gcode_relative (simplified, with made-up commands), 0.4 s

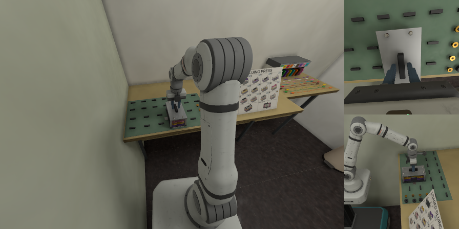R 560 61 955, 0 0 -100, 10 -99 0, 29. Camera 5 142 1456, 69 -7 -72, -10 -99 0

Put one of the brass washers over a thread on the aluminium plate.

G91 G1 X-7.0 Y-27.1 Z20.3 A0.0 B0.0 C0.0 S28.6
